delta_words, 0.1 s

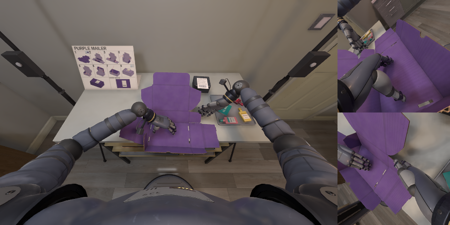R 222 534 340, -43 44 -79, -39 70 60, 29, tips 55 104 74, 27 143 97, 5 153 102, -18 145 97, -40 123 85. L -27 610 292, 4 100 -4, -100 4 5, 96, tips 15 13 122, 21 -106 124, 4 -107 125, -12 -107 122, -28 -104 102. Base. Head 0 54. Camera 920, 0 81 58, 100 0 0

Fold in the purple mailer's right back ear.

R right 3 down 2 near 35 tipaway 0t500500499i500500500m500499500r500500500l500500500 L left 2 down 12 near 1 tipnear 1 tipleft 1 close 7t501495502i500500500m498500501r500500500 B500500500 E499500
